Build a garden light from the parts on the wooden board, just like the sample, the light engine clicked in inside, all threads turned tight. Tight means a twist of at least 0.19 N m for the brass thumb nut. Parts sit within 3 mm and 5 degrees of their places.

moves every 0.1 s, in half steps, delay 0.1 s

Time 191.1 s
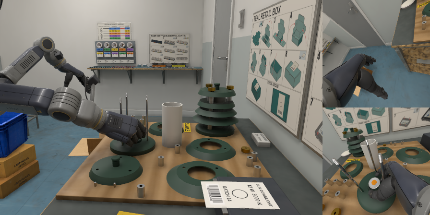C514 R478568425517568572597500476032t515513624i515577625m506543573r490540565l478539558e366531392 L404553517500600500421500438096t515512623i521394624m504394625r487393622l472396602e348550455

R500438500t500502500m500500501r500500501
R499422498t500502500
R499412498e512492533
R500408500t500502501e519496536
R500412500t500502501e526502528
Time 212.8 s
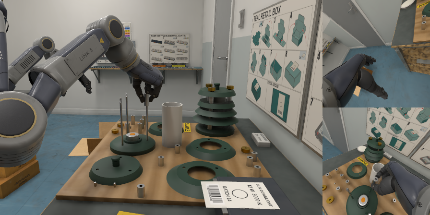C514 R489542424490591539596498528001t515536624i516559625m507545563r490543557l478542551e444532332 L405553517500600500421500438096t515512623i521394624m504394625r487393622l472396602e348550455

R497576499e443526501
R497576499e451520501
R499570498
R499554498
R499536498
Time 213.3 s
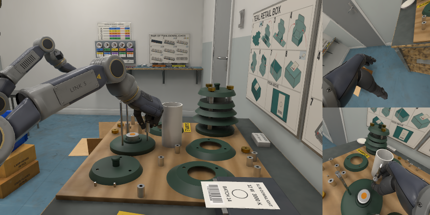C514 R489562424490591539596498528001t515536624i517560626m507545562r490543556l478542551e430539332 L405553517500600500421500438096t515512623i521394624m504394625r487393622l472396602e349550455

R499518498
R497506499
hold
R499500498
hold
Rt504521492i502478491
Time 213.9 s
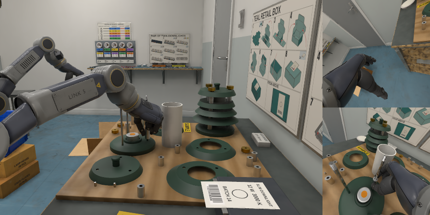C514 R489566424490591539596498528001t515536624i517560626m507545562r490543556l478542551e427539332 L405553517500600500421500438096t515512623i521394624m504394625r487393622l472396602e349550455

hold
hold
R497506499
R497512499
hold
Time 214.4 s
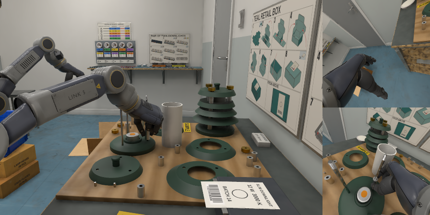C514 R489567424490591539596498528001t516536624i516559625m507545562r490543556l478542551e427539332 L405553517500600500421500438096t515512623i521394624m504394625r487393622l472396602e349550455

R497504499
hold
hold
hold
Rt501511496i502488496
Rt500499500i500499500
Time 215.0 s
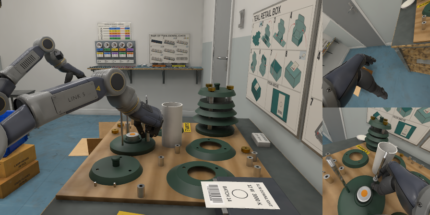C514 R489568424490591539596498528001t516536624i516559626m507545562r490543556l478542551e426540332 L405553517500600500421500438096t515512623i521394624m504394625r487393622l472396602e349550455

Rt500498500i500501500
Rt500498500i499503500
Rt500497500i499504500
Rt500492500i500508500m500500502r500499502l500499501
Ri500506499m500499507r500497503l500500503
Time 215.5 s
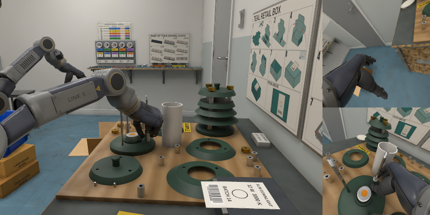C514 R489568424490591539596498528007t516532624i515564626m507545562r490543556l478542551e426540332 L405553517500600500421500438096t515512623i521394624m504394625r487393622l472396602e349550455

Rt499495500m500499505r500499505l500499503
Rm499500506r500499503l501498506
Rt499497500m499500506r500501505
R497486499r500499505l500500503
R497464499t500497501l500500502
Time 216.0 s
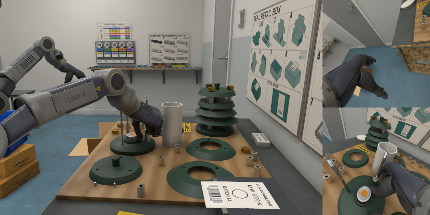C514 R489568424490592539596498528015t515526624i515569625m506543572r490541562l478539558e426540332 L405553517500600500421500438096t515512623i521394624m504394625r487393622l472396602e349550455

R497436499m500500502r500500502
R499412498t500501500r500500501e547486502
R499400503500496500500l501500501e569474500
R499396510500488500500e587460500
R496408527500474500500e594448500
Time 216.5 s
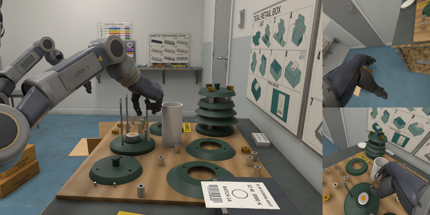C514 R489547425489592539595498530016t515525624i515569625m506543574r490540566l479539559e436536333 L405553517500600500421500438096t515512623i521394624m504394625r487393622l472396602e349550455

R494432545500456500500
R493462555501444502500
R494488559501438502500
R494508559500438500500
R494522559500438500500
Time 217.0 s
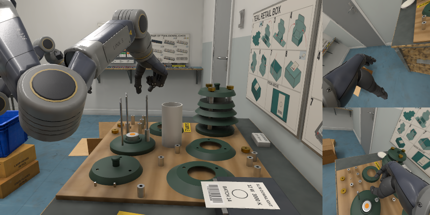C514 R487535438472592529571500570015t515525624i515569625m506543574r490540566l479539560e459523336 L405553517500600500421500438096t515512623i521394624m504394625r487393622l472396602e349550455

R494532559501440502500
R492536560501440502500
R492536560502438499500
R492534560502438499500e538472587
R490536562500440500500e533468598
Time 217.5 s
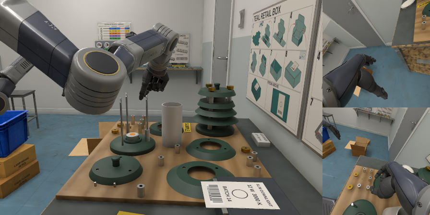C514 R485544454460591508519500598015t515525624i515569625m506543574r490540566l479539560e471517353 L405553517500600500421500438096t515512623i521394624m504394625r487393622l472396602e348550455

R490538562500440500500e524466613
R490550554502446499500
R491568544501456497500
R493572526501470497500
R497558509
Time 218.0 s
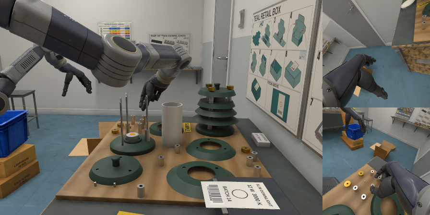C514 R483558469461591487470500595015t515525624i515569625m506543574r490540566l479539560e475509382 L405553518500600500421500438096t515512623i521394624m504394625r487393622l472396602e348550455

R499538498500498500500
R499516496
R501504497
hold
hold
